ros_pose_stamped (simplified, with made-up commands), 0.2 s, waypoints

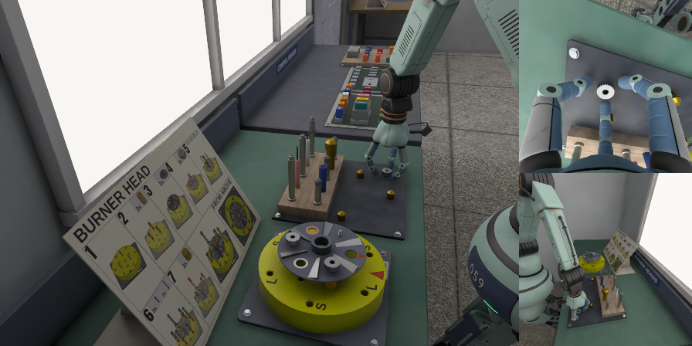R 131 -384 877, 0 0 -100, 60 80 0, 43, tips 0 -30 146, 26 15 146, -26 15 147. Base. Camera 542 529 1448, -5 -86 -51, -99 9 -5
pose: {position: {x: 0.1311, y: -0.3840, z: 0.8767}, orientation: {x: -0.315, y: -0.949, z: 0.002, w: 0.001}}
gripper: {position: 0.0433}
thumb: {thumb_x: 0.0000, thumb_y: -0.0296, thumb_z: 0.1464}
index: {index_x: 0.0257, index_y: 0.0150, index_z: 0.1462}
middle: {middle_x: -0.0256, middle_y: 0.0146, middle_z: 0.1467}
base: {forward: 0.0000, left: 0.0000, turn_left: 0.000}

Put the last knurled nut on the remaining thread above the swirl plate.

pose: {position: {x: 0.1312, y: -0.3842, z: 0.8759}, orientation: {x: -0.315, y: -0.949, z: 0.002, w: 0.000}}
gripper: {position: 0.0437}
thumb: {thumb_x: 0.0000, thumb_y: -0.0297, thumb_z: 0.1464}
index: {index_x: 0.0259, index_y: 0.0150, index_z: 0.1461}
middle: {middle_x: -0.0262, middle_y: 0.0146, middle_z: 0.1466}
